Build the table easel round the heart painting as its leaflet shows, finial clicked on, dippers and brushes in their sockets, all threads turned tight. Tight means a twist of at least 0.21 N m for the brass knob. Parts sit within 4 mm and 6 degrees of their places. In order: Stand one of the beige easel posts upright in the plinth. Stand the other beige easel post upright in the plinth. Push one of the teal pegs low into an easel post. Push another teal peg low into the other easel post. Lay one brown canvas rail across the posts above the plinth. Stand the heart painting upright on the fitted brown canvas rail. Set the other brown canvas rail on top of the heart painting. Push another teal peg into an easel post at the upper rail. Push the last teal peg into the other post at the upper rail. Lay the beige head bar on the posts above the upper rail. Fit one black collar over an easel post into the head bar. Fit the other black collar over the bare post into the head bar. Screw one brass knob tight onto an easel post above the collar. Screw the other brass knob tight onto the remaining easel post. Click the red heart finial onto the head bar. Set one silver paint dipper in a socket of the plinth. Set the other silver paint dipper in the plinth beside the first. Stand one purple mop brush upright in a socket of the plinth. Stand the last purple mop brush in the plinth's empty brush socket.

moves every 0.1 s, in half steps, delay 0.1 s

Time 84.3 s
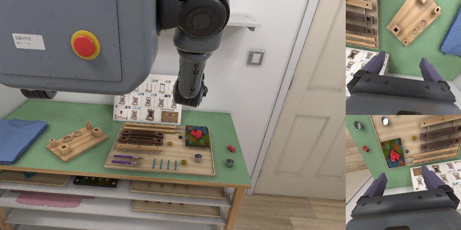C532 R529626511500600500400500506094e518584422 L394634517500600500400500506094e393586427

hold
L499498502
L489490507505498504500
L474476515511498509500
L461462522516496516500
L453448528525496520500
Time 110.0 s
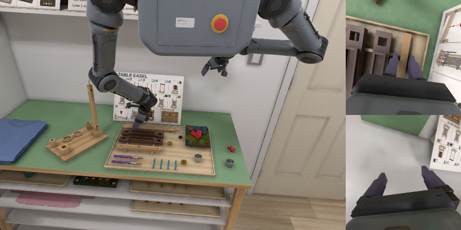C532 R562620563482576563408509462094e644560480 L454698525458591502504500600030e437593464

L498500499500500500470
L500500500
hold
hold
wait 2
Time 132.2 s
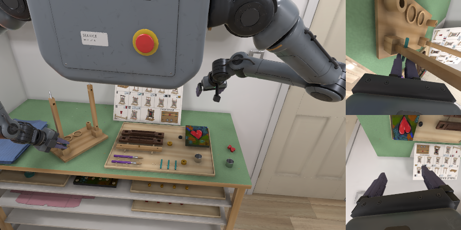C532 R549620495496576565402509483094e611560396 L383682463543570557541428556016e348558415

hold
hold
hold
hold
L497490487
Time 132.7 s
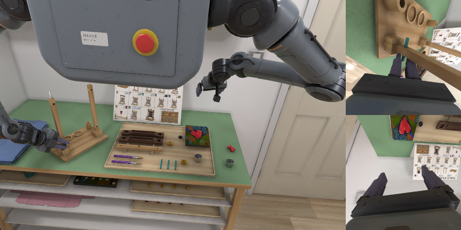C532 R549620494496576565402509483094e611560396 L383682463543570557541428556016e348558415

L496478473
L499466457499504504500
L511458449498508512503
L543466458496512517500
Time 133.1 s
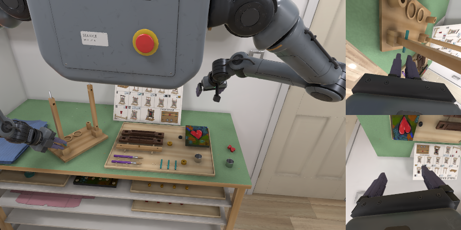C532 R549620495496576565402509483094e611560396 L383676456542571556544430556016e345553413

L578482472494518523500e493476515
L599492484492520525500e505498525
L603498489494520523500
L601502491492520522500
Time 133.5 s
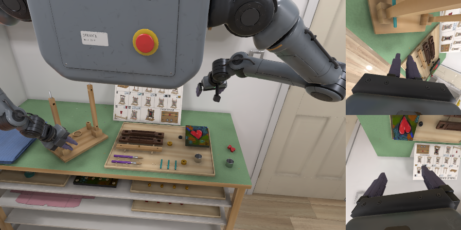C532 R549620495496576565402509483094e611560396 L400672450535581548563442552019e342547415

L604502493492520522500
L605502496492520519500
L605506496492520519500
L603508498492520519500
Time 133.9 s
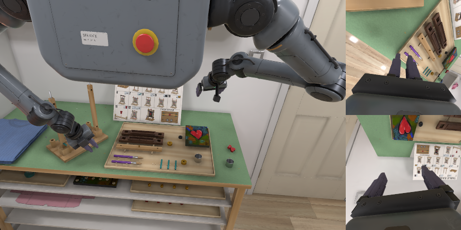C532 R549620494496576565402509483094e611560396 L424672449528588538579456544019e348555421

L605506499490520518500e560550550
L604508500489520517500e570550553
L604510500490520515500e578552547
L603510498490520515500
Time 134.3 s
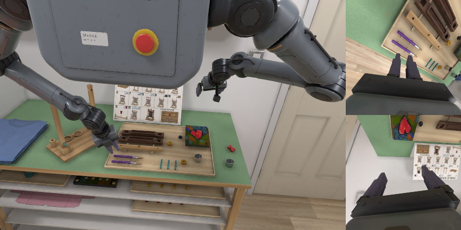C532 R549620495496576565402509483094e611560396 L447674448521594528590470533019e361566431

L602512499489520517500
L601514501489520517500
L602516499487522515500
L602520499486524514500
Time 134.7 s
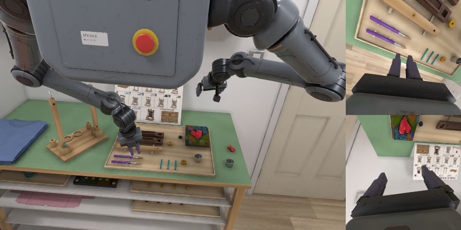C532 R549620495496576565402509483094e611560396 L470677448513598518597484519019e383579438

L599522499484524516500
L588528498484524516500
L575530497486524514500
L548526498490518509500
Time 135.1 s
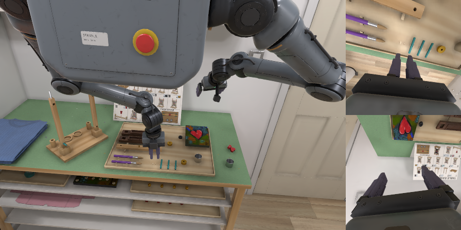C532 R549620495496576565402509483094e611560396 L491683448504600505600496502019e412586441

L524520499493512505500
L504512501497506503500
L502502501499502502500
hold
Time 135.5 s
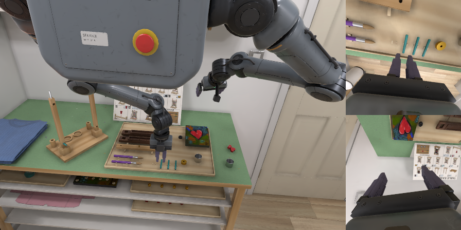C532 R549620495496576565402509483094e611560396 L496687448500600500600500494019e426586441

hold
hold
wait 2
L499516502
L499534502
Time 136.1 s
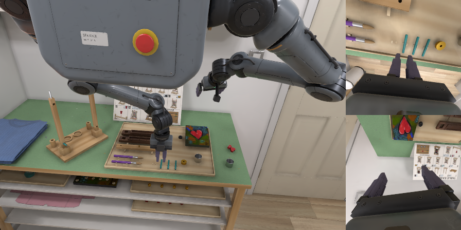C532 R549620495496576565402509483094e611560396 L496687448500600500600500494019e426586441

L501542498
L501544498
L500540500
L497530500
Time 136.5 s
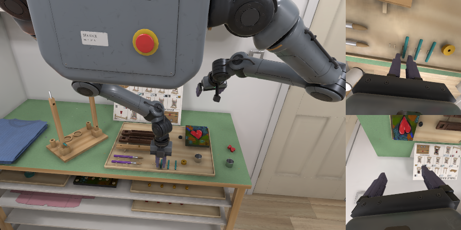C532 R549620494496576565402509483094e611560396 L496697448500600500600500494019e430586439

L498516499
L500504500
hold
L500500500500500500481
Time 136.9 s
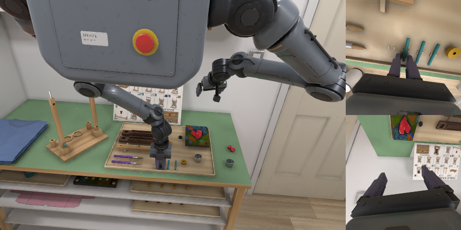C532 R549620495496576565402509483094e611560396 L496699448500600500600500494019e433587438

L500500500
hold
hold
hold
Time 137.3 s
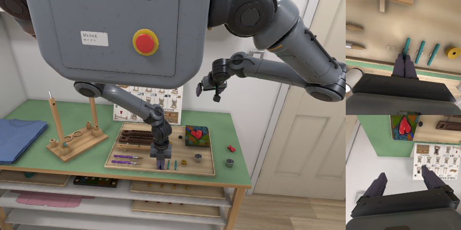C532 R549620495496576565402509483094e611560396 L496699448500600500600500494007e433587438

hold
hold
hold
L498484499
L498466496
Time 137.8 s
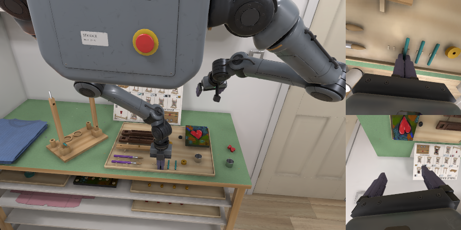C532 R549620494496576565402509483094e611560396 L496699448500600500600500494007e433587438

L494448485
L493436468
L487432447
L483432433
